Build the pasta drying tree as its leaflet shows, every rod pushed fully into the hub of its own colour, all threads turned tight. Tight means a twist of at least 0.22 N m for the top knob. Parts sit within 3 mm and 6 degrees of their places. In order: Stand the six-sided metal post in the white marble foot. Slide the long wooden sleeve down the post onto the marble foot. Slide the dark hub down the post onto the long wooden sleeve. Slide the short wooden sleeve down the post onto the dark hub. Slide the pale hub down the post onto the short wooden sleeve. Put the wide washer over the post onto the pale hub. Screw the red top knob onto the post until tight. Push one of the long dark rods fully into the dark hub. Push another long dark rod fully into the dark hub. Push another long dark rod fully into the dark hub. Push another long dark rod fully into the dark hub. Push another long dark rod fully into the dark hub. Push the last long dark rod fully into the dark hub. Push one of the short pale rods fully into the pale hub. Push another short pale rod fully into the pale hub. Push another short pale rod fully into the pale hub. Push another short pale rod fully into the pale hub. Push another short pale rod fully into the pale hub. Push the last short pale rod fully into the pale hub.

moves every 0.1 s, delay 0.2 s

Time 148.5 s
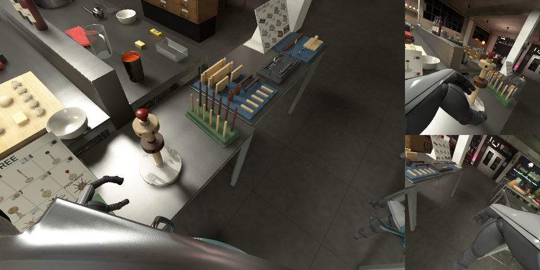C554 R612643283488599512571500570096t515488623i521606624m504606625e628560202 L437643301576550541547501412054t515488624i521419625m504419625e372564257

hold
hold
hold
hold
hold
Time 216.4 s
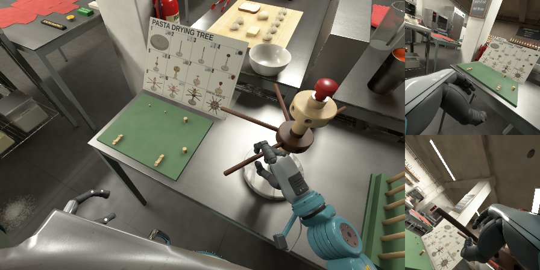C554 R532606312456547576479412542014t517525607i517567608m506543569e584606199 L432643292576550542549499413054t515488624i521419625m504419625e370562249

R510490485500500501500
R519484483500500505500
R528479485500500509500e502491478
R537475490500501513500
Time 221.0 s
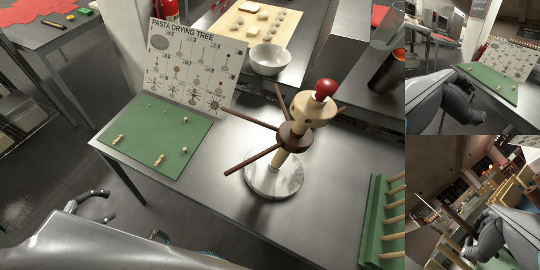C554 R652629296482500598598499517010t517529607i517565608m506544574e592601198 L432643292576550542549499413054t515488624i521419625m504419625e370562249

Rt500501500i500495500
Rt500502500i500495500
Rt500503500i500495500
Rt500504500i500495500
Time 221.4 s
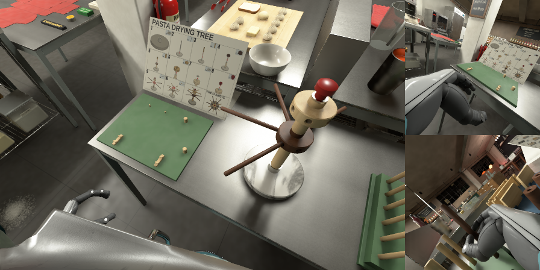C554 R652629296482500598598499518004t517532607i518559608m506544574e592601198 L432643292576550542549499413054t515488624i521419625m504419625e370562249

Rt500500499i500498499
Rt501503497i501496497m500500498
Rt501506495i501494495m500500497
Rt501507496i501494496m500500497
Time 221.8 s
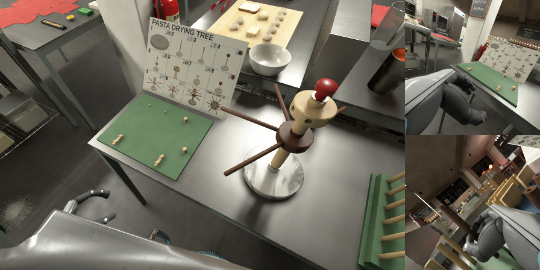C554 R652629296482500598598499518002t517533607i518556609m506544574e592601198 L432643292576550542549499413054t515488624i521419625m504419625e370562249

R500494500t501508497i502493496m500500497
R499485500t501507498m500500497
R499477500m500500497
R499472500m500500497
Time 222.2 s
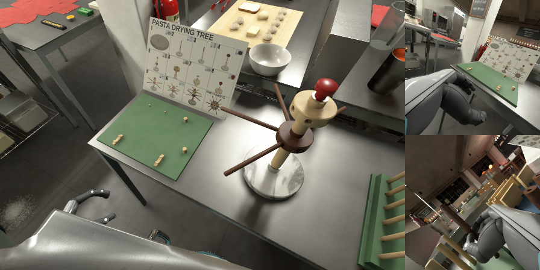C554 R652627296482500598598499518000t518535606i519556607m506544570e592601196 L432643292576550542549499413054t515488624i521419625m504419625e370562249

R495472501498500496500
R487474503495500490500t501507496m500500497
R480476504493500486500
R477477505492499484500m500500497
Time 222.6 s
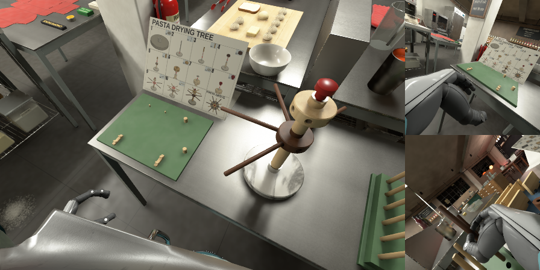C554 R650616296483503598598496517000t518535606i520556607m506544566e592599190 L432643292576550542549499413054t515488624i521419625m504419625e370562249

R477478505492499484500
R477479505492499484500
R476481505491499484500
R476483505491499484500
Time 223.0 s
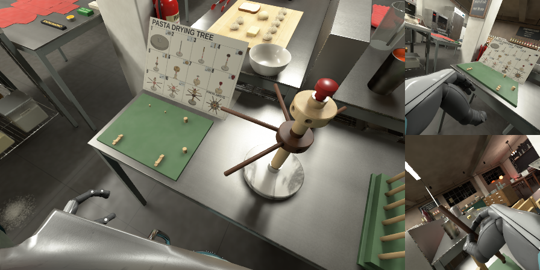C554 R640607298484519597595476520000t518535606i520556607m507544563e588599185 L432643292576550542549499413054t515488624i521419625m504419625e370562249

R476485505491500485500
R476488506490500485500
R475490506490499485500e504495496
R475492505490499485500e505495497
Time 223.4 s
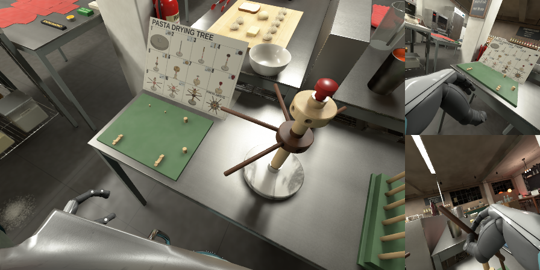C554 R630600300491535593587457525000t518535606i520556607m507544563e587598183 L432643292576550542549499413054t515488624i521419625m504419625e370562249

R476495505490500485500e503497499
R476498505490500485500e502500501
R476500505490500485500e502501503
R476502505490501485500e501502505
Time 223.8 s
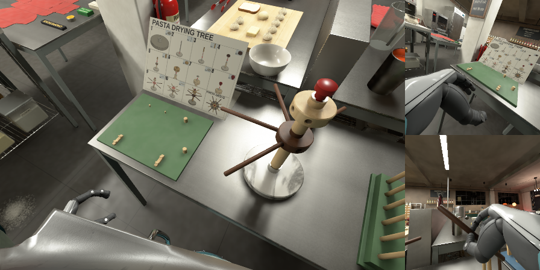C554 R620598302500551586575443533000t518535606i520556607m507544563e588597182 L432643292576550542549499413054t515488624i521419625m504419625e370562248

R477504505490500485500e500503507
R478506505490500485500e499504508
R478509505490500485500
R478510505490500485500
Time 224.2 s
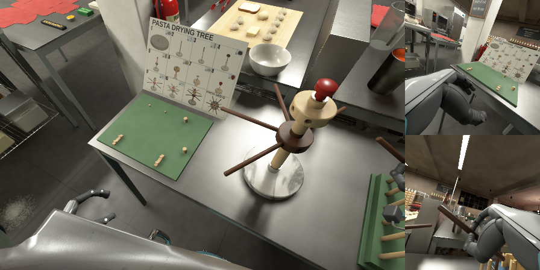C554 R610600304514561578561433542000t518535606i520556607m507544563e588598185 L432643292576550542549499413054t515488624i521419625m504419625e370562249

R479511505490500485500
R479512504490499485500
R478511506491499487500
R478508508494500491500
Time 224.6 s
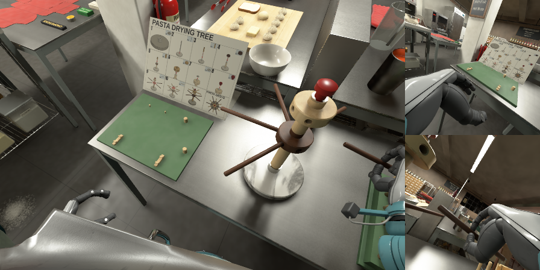C554 R602604306529567568545428552000t518535606i520556607m507544563e585602188 L432643292576550542549499413054t515488624i521419625m504419625e370562248

R483504508497500495500e492507511
R491502504
hold
hold
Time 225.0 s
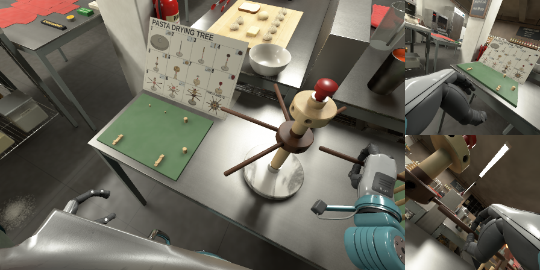C554 R594607308537568563536427558000t518535606i520556607m507544563e581605193 L432643292576550542549499413054t515488624i521419625m504419625e371562248

hold
R496500503501501502500
R491499506501502502500
R488499507501502501500
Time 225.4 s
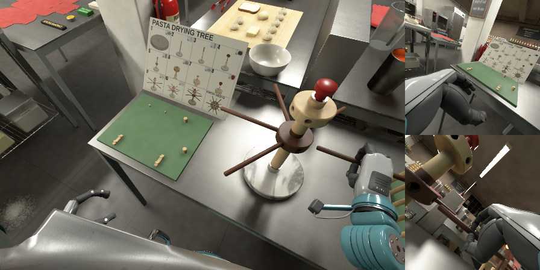C554 R594607308537569563537427558000t518535606i520556607m507544563e580605193 L432643292576550542549499413054t515488624i521419625m504419625e370562248

R488500507
R488500507
R488500507
R489500507
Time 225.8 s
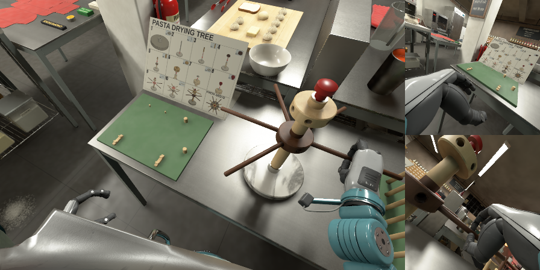C554 R589607311537568563539427556000t518535606i520556607m507544563e575608197 L432643292576550542549499413054t515488624i521419625m504419625e370562248

R490500506
R494499503
hold
hold
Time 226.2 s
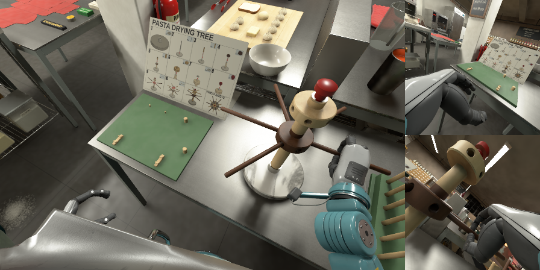C554 R584607314537568563539427556000t518535606i520556607m507544563e571609200 L432643292576550542549499413054t515488624i521419625m504419625e370562248

Rt502507497m500501500
Rt502505498i500494497
Rt501502499i500498499
Rt499500500i500501500m500499500
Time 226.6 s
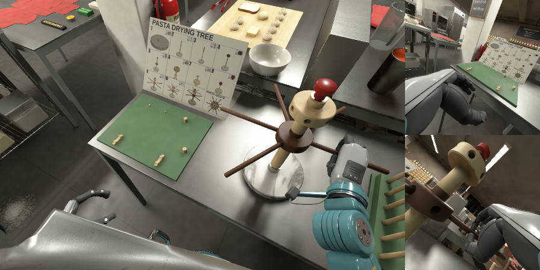C554 R584607314537568563539427556000t518535606i520556607m506545563e571609200 L432643292576550542549499413054t515488624i521419625m504419625e370562248

Rt499499500
Rt499497500i500502500
Rt500496501i500502500
Rt500494500i500507500m500500502
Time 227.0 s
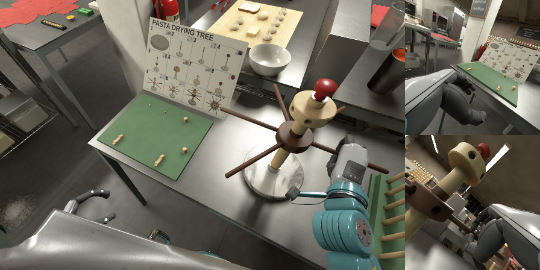C554 R584607314537568563539427556002t518534606i520557608m507544563e571609200 L432643292576550542549499413054t515488624i521419625m504419625e370562248

Rt500494501i499508500m500500506
Rt500497500i498507500m500500507
Rm500500506
R499499499m500500505
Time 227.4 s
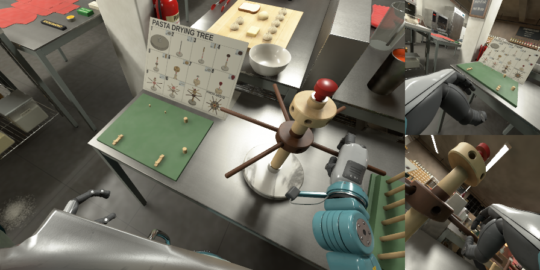C554 R584607314537568563539427556012t518527607i519565608m507544567e571609200 L432643292576550542549499413054t515488624i521419625m504419625e370562248

R496493493i499500500m500500504e502499496
R495486488500500501500e504498493
R504480490503498505500
R517479495506497509500
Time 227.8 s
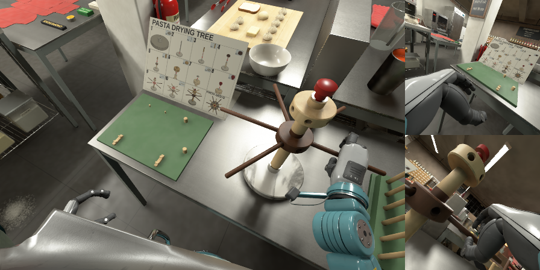C554 R583605312537568563539427556013t518527607i518567608m507543573e572609198 L432643292576550542549499413054t515488624i521419625m504419625e370562248

R530481500509496512500
R538483501511496514500
R542487498511497515500
R544492494510498516500e525482482
